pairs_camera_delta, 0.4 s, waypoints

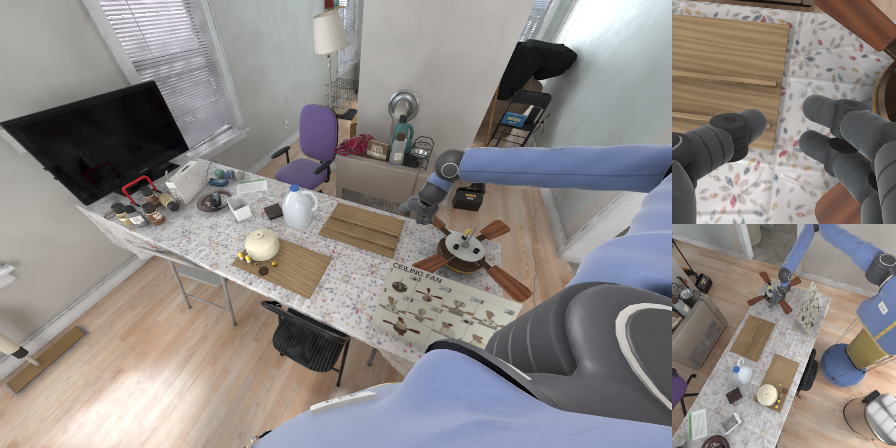R 330 -33 961, 10 25 96, 94 29 -17, 26, tips 0 -25 177, 15 23 178, -15 23 178. Base. Head -23 46. Camera 1700, 0 -69 -72

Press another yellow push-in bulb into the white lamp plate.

position x=-147 y=+29 z=+9 rotation rx=-1.3 ry=-6.8 rz=-1.5 grip=+1 thumb thumb_x=+0 thumb_y=+0 thumb_z=+0 index index_x=+0 index_y=+0 index_z=+0 middle middle_x=+0 middle_y=+1 middle_z=+0 | base forward=+0 left=+0 turn_left=+0.0 | head pan=+0.1 tilt=+0.0
